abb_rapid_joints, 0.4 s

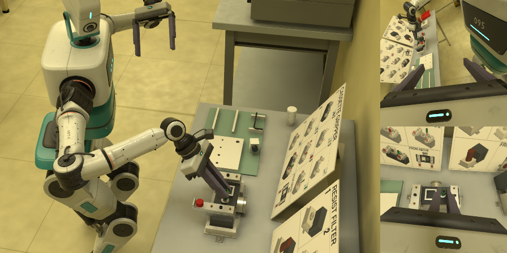R joints 127 88 -118 113 -113 72 50, 505 -501 106, 57 -23 -79, -37 -93 0, 16. L joints 68 42 -22 128 -65 90 -25, 303 60 261, 1 -78 -63, -92 25 -32, 128. Torso joints 290. Base. Camera 368 -1552 1269, 3 76 -65, 100 -5 -2
T_ROB_R: MoveAbsJ [127.0,87.6,-118.2,112.8,-113.3,71.8,49.6], vmax, fine, tool0;
T_ROB_R: g_MoveTo 15.9;
T_ROB_L: MoveAbsJ [67.9,41.9,-21.8,128.5,-64.7,90.0,-25.2], vmax, fine, tool0;
T_ROB_L: g_MoveTo 128.0;
Set_torso [289.8];
Set_base [0.0,0.0,0.0];

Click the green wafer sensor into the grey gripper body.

T_ROB_R: MoveAbsJ [125.8,88.0,-118.8,113.2,-114.5,70.4,50.4], vmax, fine, tool0;
T_ROB_R: g_MoveTo 0.2;
